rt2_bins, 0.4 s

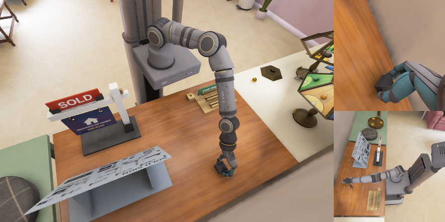R 651 -6 750, 0 -34 -94, 100 -1 0, 36, tips 13 13 104, 17 60 105, 3 63 105. Base. Camera 708 -333 1515, -47 28 -84, 48 88 2

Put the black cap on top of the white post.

0 90 97 177 136 133 121 189 128 128 128 128 128 128 128 128 128 128 128 128
